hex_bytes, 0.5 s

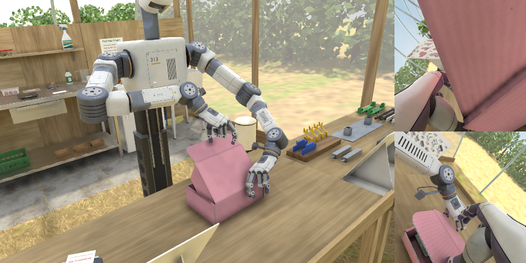R 67 423 980, 11 99 4, 92 -8 -39, 75, tips 15 1 124, 24 92 125, 7 92 125, -10 41 66, -21 39 60. L 194 607 893, -1 92 -39, 78 25 57, 68, tips 15 -5 124, 23 -88 126, 6 -88 125, -10 -40 66, -21 -39 60. Base. Camera 669, -2 36 93, 100 7 0

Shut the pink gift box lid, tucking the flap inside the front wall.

7FF75697E66170682E36780180B80F80080080080080080080080080080080080083F8017EA80880781C4A8800800800800800800800800800800800800800800800800800800
